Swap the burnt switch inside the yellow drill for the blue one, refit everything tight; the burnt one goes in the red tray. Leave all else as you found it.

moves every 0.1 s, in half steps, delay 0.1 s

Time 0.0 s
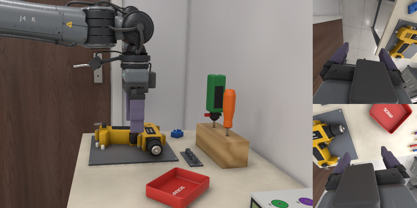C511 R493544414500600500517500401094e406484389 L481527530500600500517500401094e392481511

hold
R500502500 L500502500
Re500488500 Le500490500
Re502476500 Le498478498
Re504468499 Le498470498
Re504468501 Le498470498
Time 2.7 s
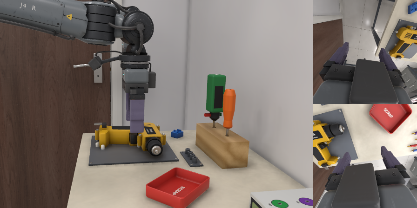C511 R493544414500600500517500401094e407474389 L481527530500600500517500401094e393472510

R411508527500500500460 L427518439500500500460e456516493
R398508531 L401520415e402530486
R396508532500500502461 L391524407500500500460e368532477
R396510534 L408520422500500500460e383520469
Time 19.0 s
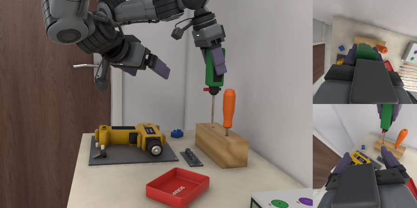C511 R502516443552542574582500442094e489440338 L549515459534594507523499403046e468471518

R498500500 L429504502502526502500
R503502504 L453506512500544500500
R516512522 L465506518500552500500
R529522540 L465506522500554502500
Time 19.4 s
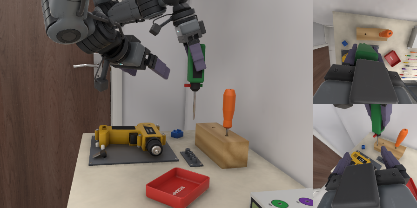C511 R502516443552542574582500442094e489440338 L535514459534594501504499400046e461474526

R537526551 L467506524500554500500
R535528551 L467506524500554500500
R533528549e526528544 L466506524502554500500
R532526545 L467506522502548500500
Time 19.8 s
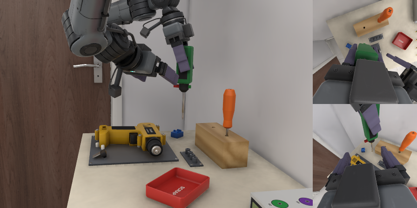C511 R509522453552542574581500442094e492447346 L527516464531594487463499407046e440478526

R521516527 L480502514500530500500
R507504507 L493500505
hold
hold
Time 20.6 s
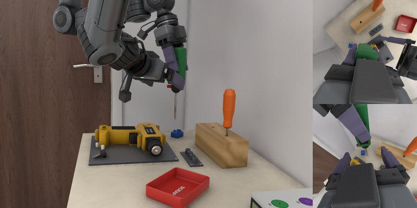C511 R513525459552542574581500442094e496450352 L523517467527594481442500418046e429478520

R544524533
R548526545
R540526544
R531518525
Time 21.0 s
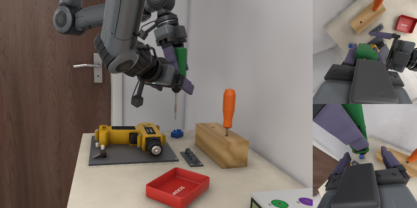C511 R521530466552542574582500442094e498453357 L523517467527594481442500418046e429478520

R525508504
R520502488
R518500487e512488496
R512500490
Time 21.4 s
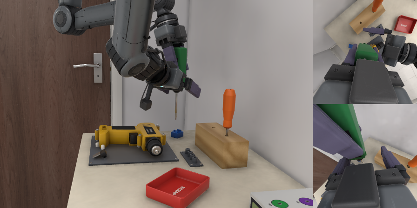C511 R526532467552542574582500442094e500453360 L523517467528594480442500418046e429478520

R502500498
R488500504
R475496506
R466486490
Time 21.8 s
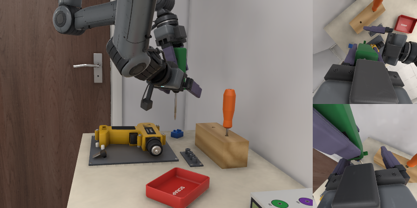C511 R526531467552542574581500442094e500453360 L523517467527594481442500418046e429478520

R460478464
R459472452
R464472455
R480484475
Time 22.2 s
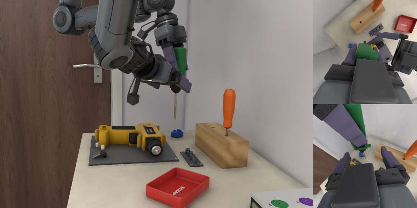C511 R517526460552543574581500442094e497451354 L523517467527594481442500418046e429478520

R493496493
hold
hold
hold
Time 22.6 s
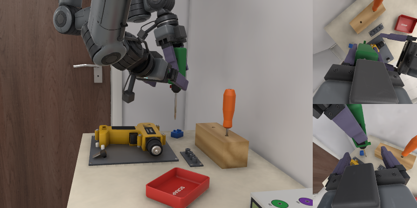C511 R515525458552542574581500442094e495449350 L523517467527594481442500418046e429478520

R481496473495490495460e505478481 L475498522500506502500
R461494450487478492460 L451500545500510502500
R457506450478462488460 L441506548500512502500
R466518465471448483500e508450462 L450512543502510502500
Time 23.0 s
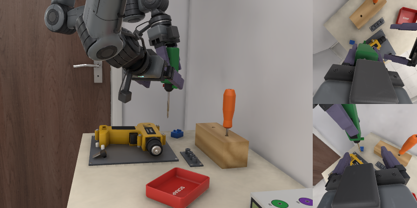C511 R510525451545546576588493452090e496444346 L516517473525595479438499421046e422477520

R475524472468444479460e509454470 L473520531502506502500
R472530468466442479460e508460476 L486526514
R472532466466442479464 L496518503
R472532466466442479500e515470491
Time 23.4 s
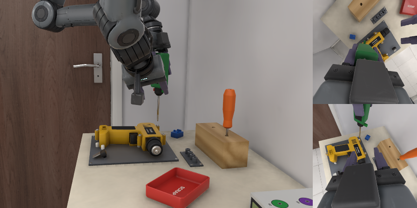C511 R504530444521560578596471496054e498435339 L510522478523595479435499424046e412475518

R474532466466442479500e514478498
R474532464466442481500
R474532464466444481500
R476530464466444479500e521496515
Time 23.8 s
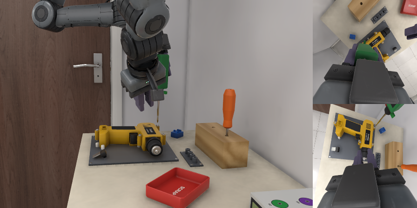C511 R497537436500576565581463545018e501429339 L510522478523595479435499424046e412475519

R476530464466442479500
R477530461466442479500
R479530461466444479500e525510528 L500498500
R479530459466444479500e517520530
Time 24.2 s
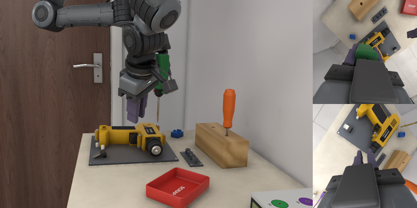C511 R492544427490591541547468582018e507429343 L510522478523595479435499424046e412475519

R479530459466444479500
R483528460466444479500e519526541
R485528460466444479500e511534541
R484526464468448481500
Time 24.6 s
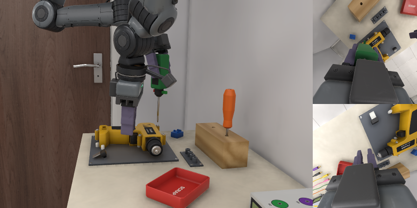C511 R488550418494599512503488599018e511433350 L510522478523595479435499424046e412475519

R490514479482468489500
R499504494
R501500496498498498500
hold
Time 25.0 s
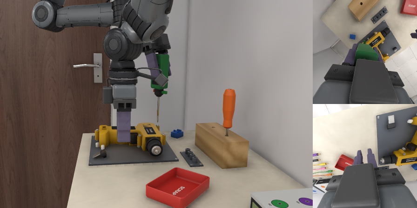C511 R487553414500600500483500598018e513437356 L510522478523595479435499424046e412475519

R498500502
hold
hold
L498504500
L496512503498500498500
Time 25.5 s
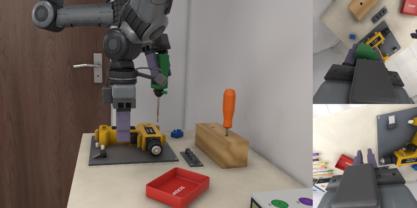C511 R486553414500600500482500598018e513438357 L510522478523595479435499424046e412475519

L498518502
L498520500500498500500
L500512500
hold
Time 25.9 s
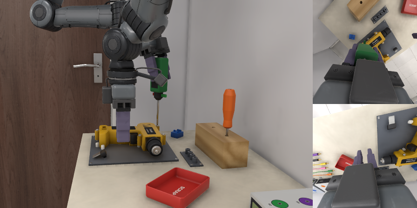C511 R486553414500600500482500598018e513438356 L510525478524595479436499424046e410475518

hold
hold
hold
hold
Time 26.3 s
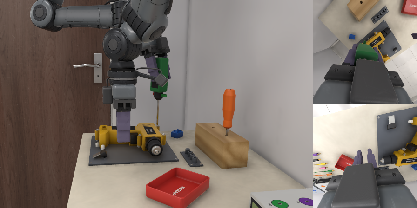C511 R486553414500600500482500598018e513438357 L510525478524595479436499423046e410475518

hold
L498512502
hold
hold
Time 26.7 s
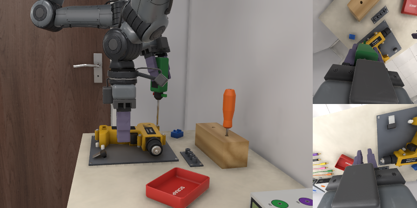C511 R486553414500600500482500598018e513438357 L510525478524595479436499423046e410475517

hold
hold
hold
L498512500
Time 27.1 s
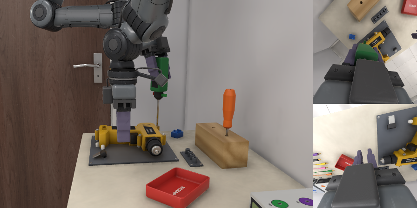C511 R486553414500600500482500598018e513438357 L510524479523595478436498423046e410475517

hold
hold
hold
hold
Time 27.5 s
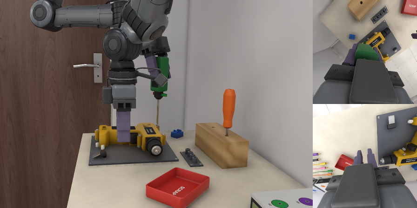C511 R486553414500600500482500598018e513438357 L510524478524595479436499423046e410475518

L498512500
hold
hold
hold
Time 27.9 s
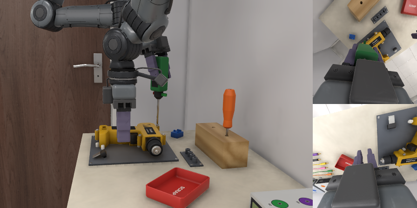C511 R486553414500600500482500598018e513438357 L510524478524595479436499423046e411475518

L498510502
hold
hold
hold
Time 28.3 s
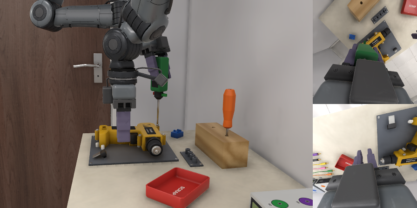C511 R486553414500600500482500598018e513438356 L510524478524595479436499423046e410475517

L498494500
L499480494
L507474468
L512482439
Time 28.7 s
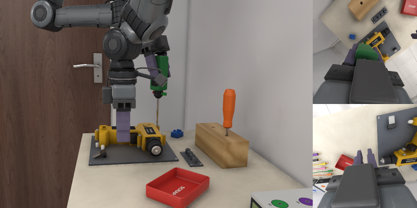C511 R486553414500600500482500598018e513438356 L510523478524595479436499423046e411475519

L515490422
L515498420
L512504427
L510510439
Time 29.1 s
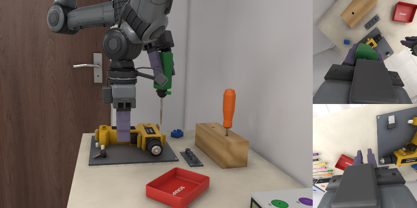C511 R486553414500600500482500598018e513438356 L513521463524595479436500423046e424478524

L505506467
L502500489
hold
hold
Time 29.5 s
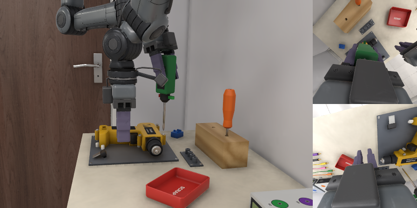C511 R486553414500600500482500598018e513438356 L514522455524595479436499423046e430478522

hold
L498506500
L498512500
L498518500
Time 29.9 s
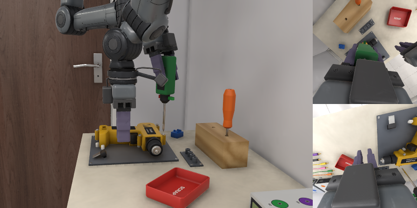C511 R486553414500600500482500598018e513438356 L514523455524595479436499423046e430478522

L500520500
L498514500
hold
hold
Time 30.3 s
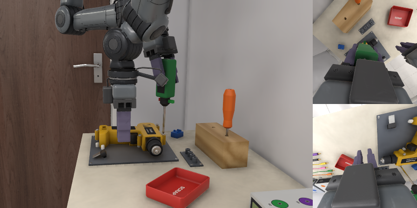C511 R487553414500600500482500598018e513438357 L514525454524595479436499423046e430478522

hold
hold
L498512502
hold
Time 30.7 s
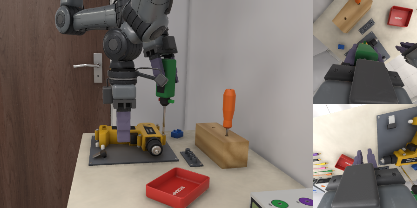C511 R486553414500600500482500598018e513438357 L514525454524595479436499423046e430478522

hold
hold
hold
hold
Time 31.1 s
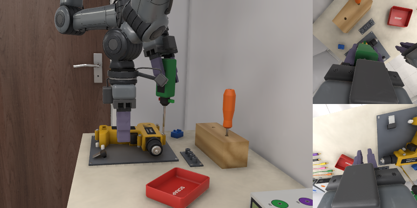C511 R486553414500600500482500598018e513438357 L514525455524595479436499423046e429478521

hold
L498512502
hold
hold
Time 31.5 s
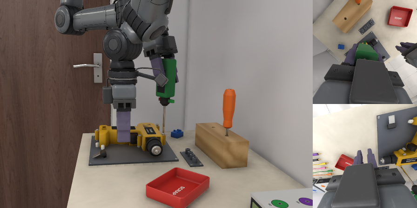C511 R486553414500600500482500598018e513438357 L514525455524595479436499423046e429478521

hold
L496512501
hold
hold
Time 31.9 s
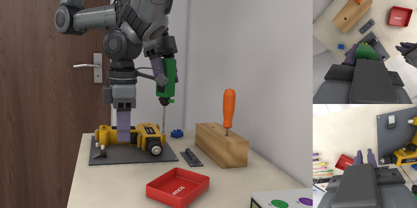C511 R487553414500600500482500598018e513438356 L514525455524595479436499423046e429478522

hold
hold
hold
hold
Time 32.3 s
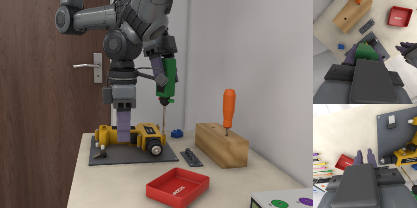C511 R487553414500600500482500598018e513438357 L514524454524595479436499423046e430478522

hold
L498512502
hold
hold
